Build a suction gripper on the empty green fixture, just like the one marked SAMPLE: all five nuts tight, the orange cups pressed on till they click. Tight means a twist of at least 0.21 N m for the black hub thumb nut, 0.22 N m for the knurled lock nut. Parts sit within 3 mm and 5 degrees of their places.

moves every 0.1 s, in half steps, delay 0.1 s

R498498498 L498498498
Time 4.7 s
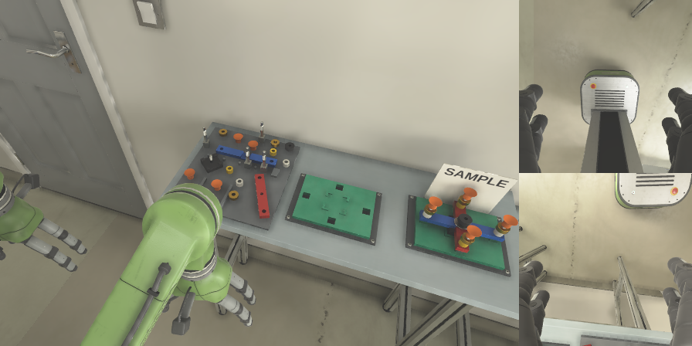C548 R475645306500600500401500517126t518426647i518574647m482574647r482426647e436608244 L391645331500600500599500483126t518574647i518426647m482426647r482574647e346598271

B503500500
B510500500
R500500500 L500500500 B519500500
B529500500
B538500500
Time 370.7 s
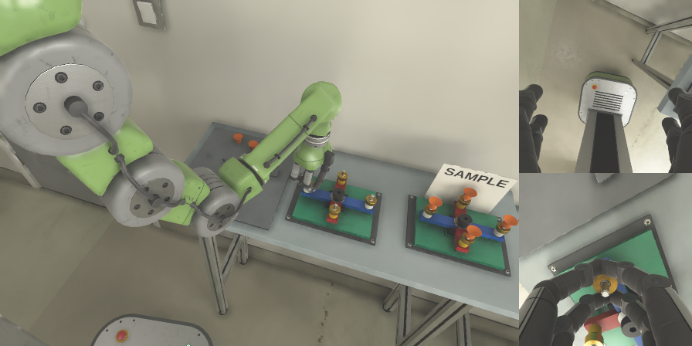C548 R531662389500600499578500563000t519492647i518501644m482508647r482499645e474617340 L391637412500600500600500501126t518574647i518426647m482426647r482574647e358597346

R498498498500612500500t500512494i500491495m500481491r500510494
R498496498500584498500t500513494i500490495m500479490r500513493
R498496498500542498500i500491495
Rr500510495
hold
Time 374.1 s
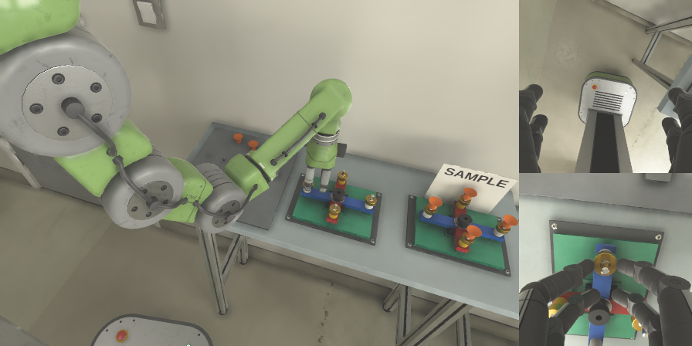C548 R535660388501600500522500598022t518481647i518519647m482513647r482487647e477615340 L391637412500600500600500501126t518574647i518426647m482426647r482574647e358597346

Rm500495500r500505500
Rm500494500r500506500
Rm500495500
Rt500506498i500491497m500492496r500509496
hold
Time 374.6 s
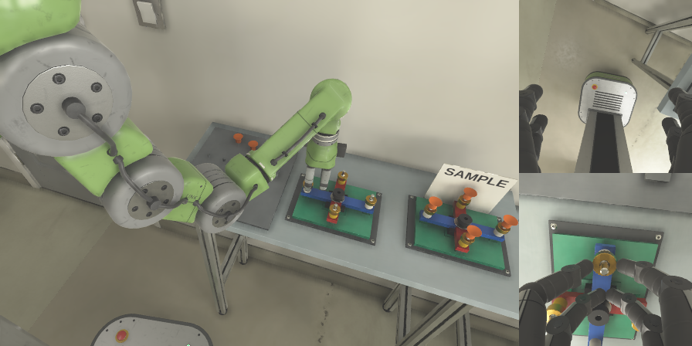C548 R535660388501600500522500598021t518481646i518518646m482507647r482494647e477615340 L391637412500600500600500501126t518574647i518426647m482426647r482574647e358597346

R498502498t500507499i500491498m500492496
R498506498t500506499i500494499
R496510497
R496514497500502500500
R497514495500516500500m500493497
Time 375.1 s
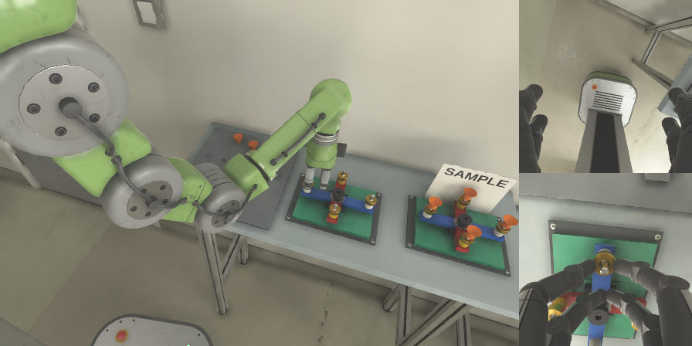C548 R535660388501600500522500598017t518483646i518516645m482506646r482494646e477615340 L391637412500600500600500501126t518574647i518426647m482426647r482574647e358597346

R497514493500530500500
R495514491498538500500
R494514491498540502500
R493514493498542502500
R494514491498540500500i500493498m500492496r500508496
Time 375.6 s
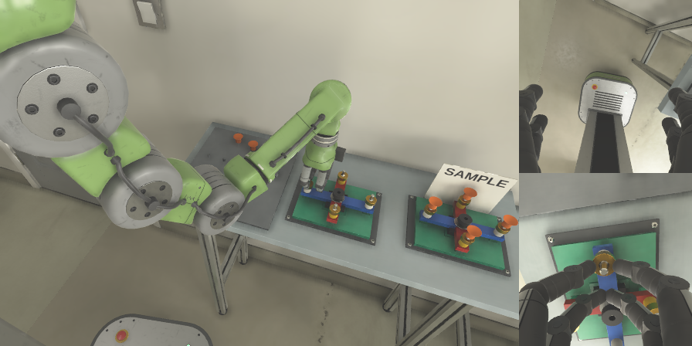C548 R535660387500600500548500588016t518483646i518515645m482506646r482494646e476616340 L390637412500600500600500501126t518574647i518426647m482426647r482574647e358597346

R495514493498526500500t501506498i500492498m500491496r500510496
Ri500491497m500489495r500511495
Rt501506498i500490497m500488494r500512494
Ri500489497m500487494r500513494
R497514495498504500500t500507498i500488496m500486493r500515493
R495514493498516500500t500508497i500487495m500485492r500516492
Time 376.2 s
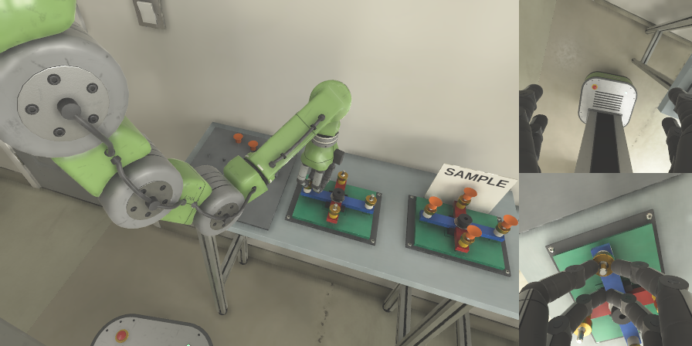C548 R534660386500600500560500580012t518486645i518514645m482506646r482495646e476616340 L390637412500600500600500501126t518574647i518426647m482426647r482574647e358597346

R494514491498530500500t500509497i500486495m500483492r500517491
R492514490498540500500t501510497m500482491r500518491
R492514490498540500500t501511496i500484494m500481490r500519490
R493516493498526500500i500483493m500480489r500520489
Rt501512495i500482492m500479488r500521488
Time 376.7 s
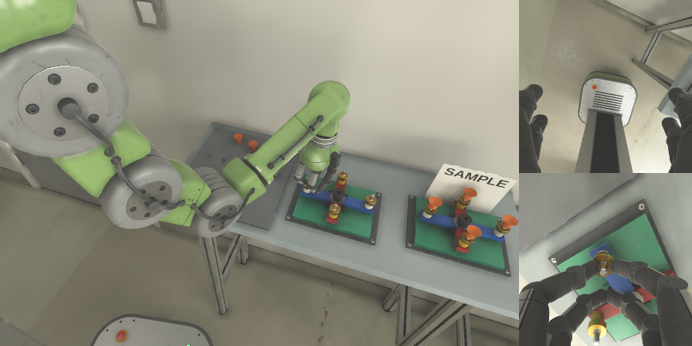C548 R534660386501600500578499563011t517486645i518513644m482506646r482495646e475617339 L391637412500600500600500501126t518574647i518426647m482426647r482574647e358597346

Rt501513495i500480492m500478488r500523487
Rt501514494i500479491m500477487r500524486
R495516495498504500500i500478490m500476486r500525485
R493516493498518502500t501515493i500477489m500474485r500526484
R491516492498530502500t502516493i500476488m500473484r500527483
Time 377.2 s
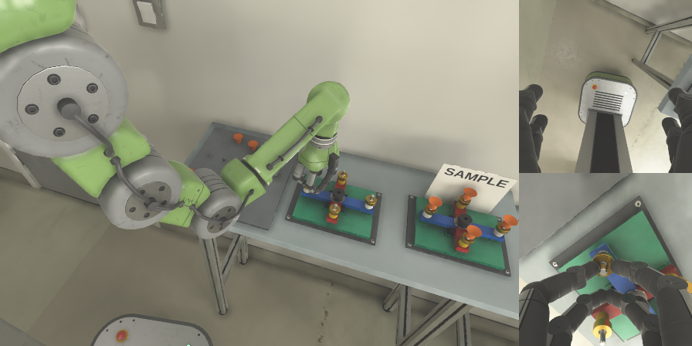C548 R533660386501600501581499559011t517486645i518513645m482506646r482495646e475617339 L391637412500600500600500501126t518574647i518426647m482426647r482574647e358597346

R493516493496524501500t502517492i500475487m500472483r500528482
Rt502518491i500474486m500471482r500529481
Rt502519491i500473486m500470481r500530480
Ri500471485m500470480r500531479
R495514495
R495508495t501514494i500479490m500479487r500521487
R497502495498502500500t501503499i500494498m500499497r500501497
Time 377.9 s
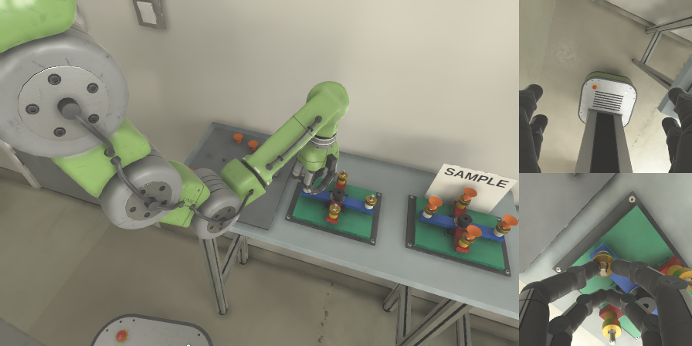C548 R533660385501600500587500548011t517486645i518513644m482505645r482495646e475617339 L391637412500600500600500501126t518574647i518426647m482426647r482574647e358597346

R497498495498498500500t501495502i500505502m500513501r500486501
R496490497498496500500t501497502i500504502m500511501r500488501
R491480505500494500500t502490502i500511502m500515502r500485502
R485474516500494500500t501486501i500512501m500514501r500486501
R466482541500492500500t501490500
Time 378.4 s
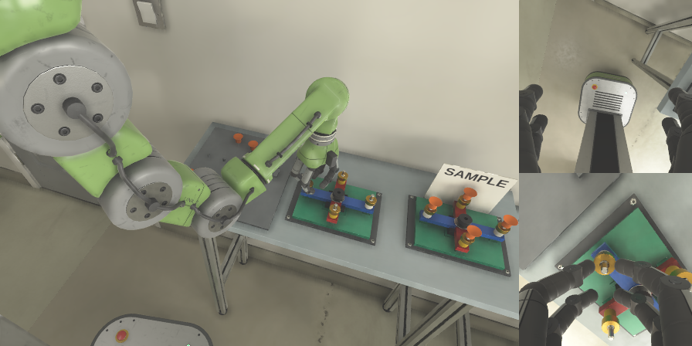C548 R532657386501600500586500551024t518480647i518520647m482519646r482481647e475617339 L391637412500600500600500501126t518574647i518426647m482426647r482574647e358597346

R450494564500488500500t500496500i500505500
R437502582500484500500
R434502588500482500500
R431504589500482500500
R431502589502482500500
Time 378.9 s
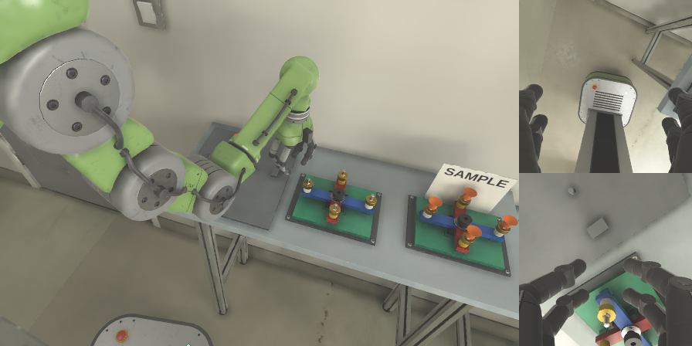C548 R519657405501600499579500562038t519473647i518527647m482527647r482473647e473615346 L391637412500600500600500501126t518574647i518426647m482426647r482574647e358597346

R429504589502482500500
R431502589502482500500
R436504584502482500500
R442504573502484500500
R459510550502490500500
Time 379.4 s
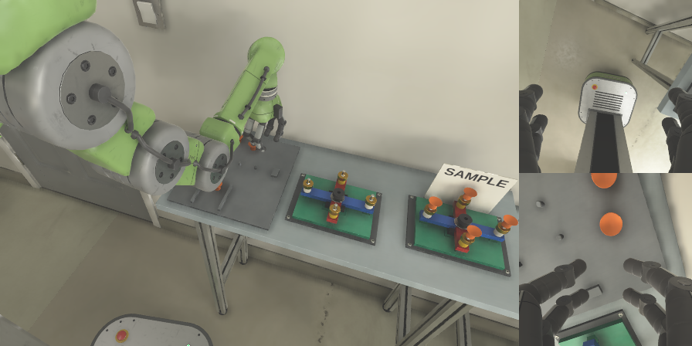C548 R502658428501600498568500574038t519473647i518527647m482527647r482473647e469611359 L391637412500600500600500501126t518574647i518426647m482426647r482574647e358597346

R477516528502494500500
R492512509
hold
hold
R498500498
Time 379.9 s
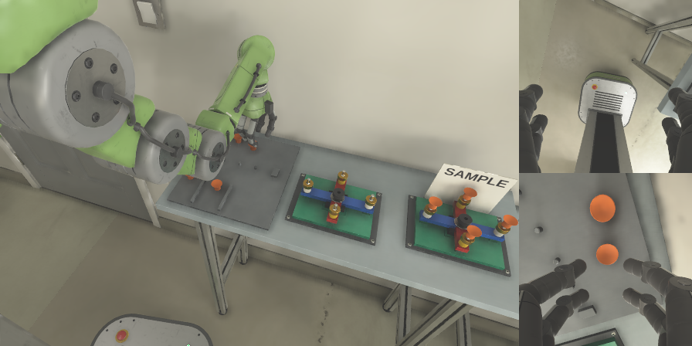C548 R498661433501600499565500576038t519473647i518527647m482527647r482473647e468609363 L391637412500600500600500501126t518574647i518426647m482426647r482574647e358597346

hold
R498502500
R502516500502500500500
R502532500
R502546498502500502500
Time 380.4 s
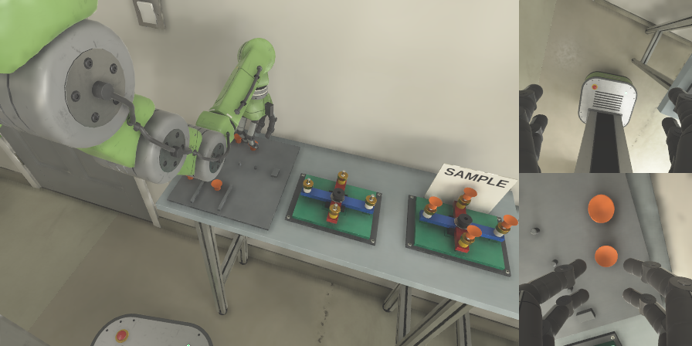C548 R498663434501600500565500576038t519473647i518527647m482527647r482473647e468609363 L391637412500600500600500501126t518574647i518426647m482426647r482574647e358597346

R500550498t500504500i500497500m500497500r500504500
R500542498t500506500i500495500m500495500r500506500
R498526500t500506500i500495500m500495500
R498510500t500506500i500495500m500495500r500506500
Rt500506500i500495500m500495500r500506500
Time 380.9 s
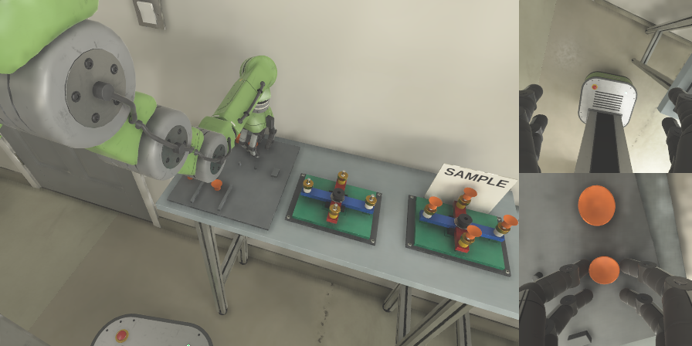C548 R498673434500600500565500576026t519480647i518522647m482522647r482479647e468610363 L391637412500600500600500501126t518574647i518426647m482426647r482574647e358597346

Rt500506500i500495500m500495500r500506500
Rt500506500i500495500m500495500r500506500
Rt500506500i500495500m500495500r500506500
Rt500504500i500498500m500495500r500506500
Rt500500499i500500499m500495500r500506499
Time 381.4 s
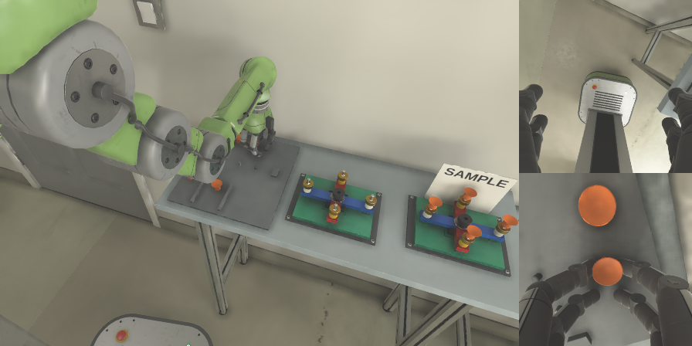C548 R498673434500600500565500576015t519487648i518517647m482515647r482488647e468610363 L391637412500600500600500501126t518574647i518426647m482426647r482574647e358597346

Rm500495500r500506499
Rm500495500r500506500
Rm500495500
Rm500495500r500503500
Rm500497500
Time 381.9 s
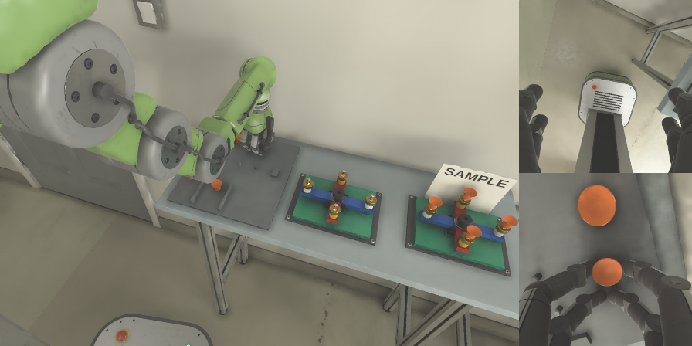C548 R498673434500600500565500576016t519486647i518518646m482509647r482494647e468610363 L391637412500600500600500501126t518574647i518426647m482426647r482574647e358597346

Rt500504498i500494498m500494497r500506497
Rt500508497i500489496m500489494r500512494
Rt500510496i500485495m500486492r500516492
hold
R498496498
R498492498
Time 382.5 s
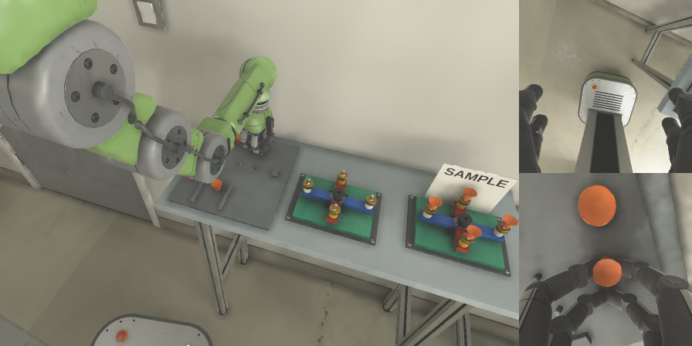C548 R498673434500600500565500576011t519488646i518515646m482507646r482496646e468610363 L391637412500600500600500501126t518574647i518426647m482426647r482574647e358597346

R500486498
R500484498
R498488498
hold
hold
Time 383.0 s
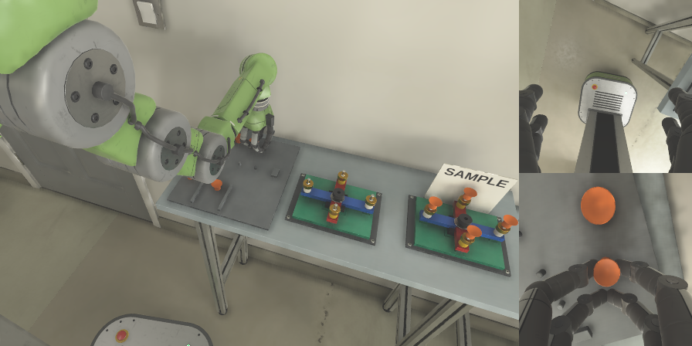C548 R498671434500600500565500576010t519488646i518514646m482507646r482496646e468610362 L391637412500600500600500501126t518574647i518426647m482426647r482574647e358597346

hold
hold
hold
R500498498
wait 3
R510494490t500507497i500491496m500488495r500513494
R524490478t500506498i500492497m500489496r500511495
R541482461i500493497m500490496r500510495
R556478447t500505498i500494498m500491496r500510496
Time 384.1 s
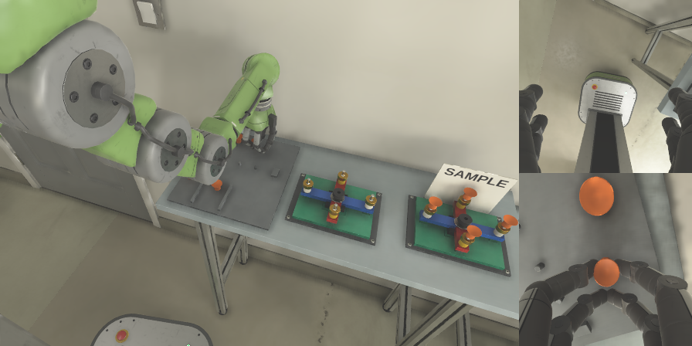C548 R501670432500600500565500576010t519488646i518514645m482507646r482496646e469610361 L391637412500600500600500501126t518574647i518426647m482426647r482574647e358597346

R568472437r500509496
R575470432
R577468432i500494498m500492496
R577470432r500509496
R577470432
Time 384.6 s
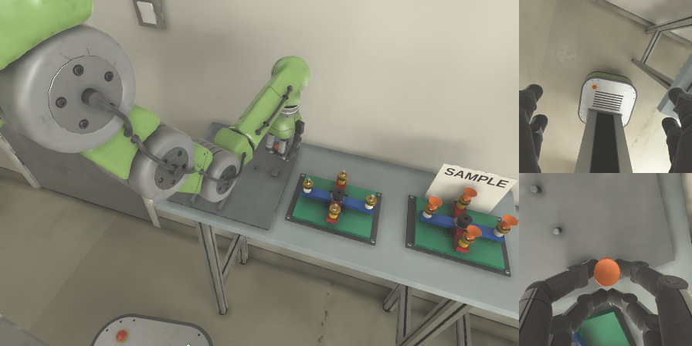C548 R518663417500600501565500576011t519488646i518515646m482507646r482496646e474612354 L391637412500600500600500501126t518574647i518426647m482426647r482574647e358597346

R577468432
R577468432
R575470432
R575468432
R575468432
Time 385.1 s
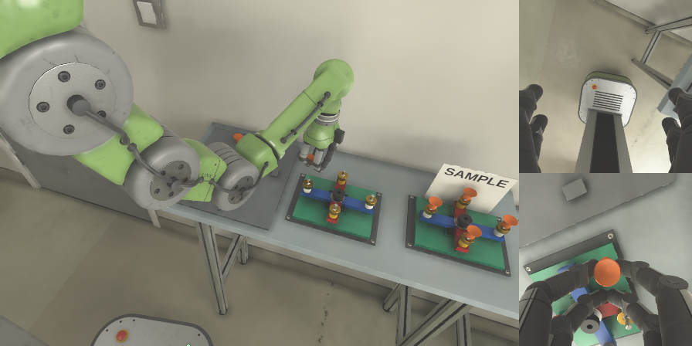C548 R541655398499600501565500576011t519488646i518515646m482507646r482496646e485610347 L391637412500600500600500501126t518574647i518426647m482426647r482574647e358597346

R577468432
R575468432
R577470432
R573476434500498498500t500504499m500492497r500508496
R568494439
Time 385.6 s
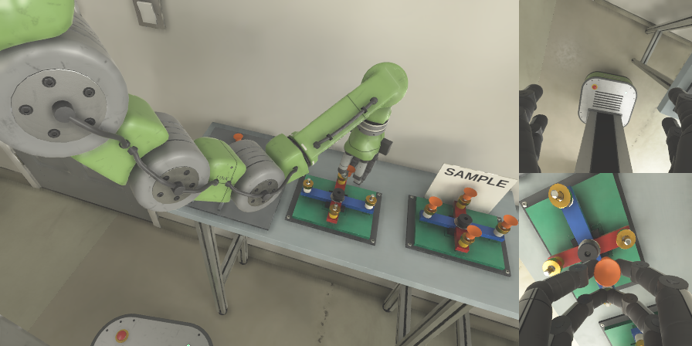C548 R559649382499600500565500576011t519488646i518515646m482507646r482496646e495605344 L391637412500600500600500501126t518574647i518426647m482426647r482574647e358597346

R554514449i500494498
R532528469
R510530488
R499520496
hold
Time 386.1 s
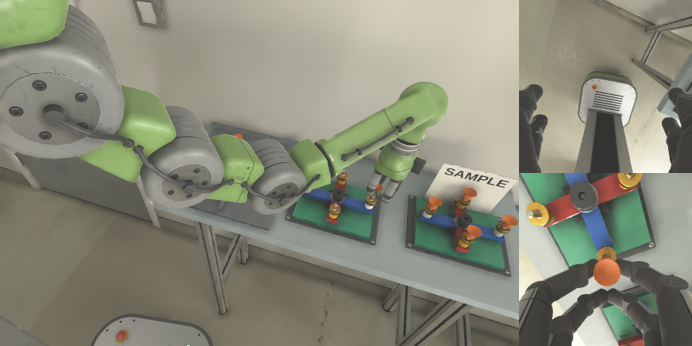C548 R571653372499600501564500577011t519488646i518515646m482508646r482496646e501602341 L391637412500600500600500501126t518574647i518426647m482426647r482574647e358597346

hold
hold
R500500498
R502502498
R500502498
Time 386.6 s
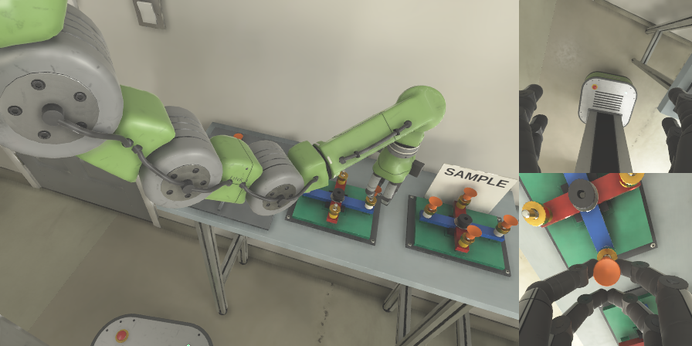C548 R571654372500600501564499577011t519488646i518515646m482508646r482496646e501603340 L391637412500600500600500501126t518574647i518426647m482426647r482574647e358597346

R498502500500500500500
R498502500
R498502498
R498500498
R496500499
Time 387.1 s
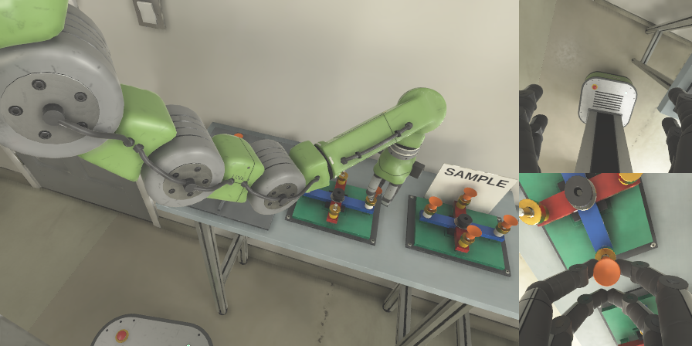C548 R572655372500600500564500577011t519488646i518515646m482508646r482496646e501602341 L391637412500600500600500501126t518574647i518426647m482426647r482574647e358597346

hold
R494500497t500506498
R496500497
R500500498
R500502498
